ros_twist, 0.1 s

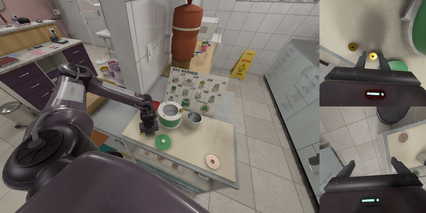R 458 -353 336, 0 0 -100, 0 100 0, 110. L 373 289 26, 0 0 -100, 68 -74 0, 36. Base. Head 34 48. Camera 121 44 689, 56 37 -74, 55 -83 0

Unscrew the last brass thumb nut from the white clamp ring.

right_twist: {linear: {x: 0.000, y: 0.000, z: 0.000}, angular: {x: 0.00, y: 0.00, z: 0.00}}
right_gripper: {position: 0.110}
left_twist: {linear: {x: 0.002, y: -0.006, z: 0.091}, angular: {x: 0.00, y: 0.00, z: 0.00}}
left_gripper: {position: 0.036}
cmd_vel: {linear: {x: 0.000, y: 0.000}, angular: {z: 0.00}}
head: {pan: 0.00, tilt: 0.00}
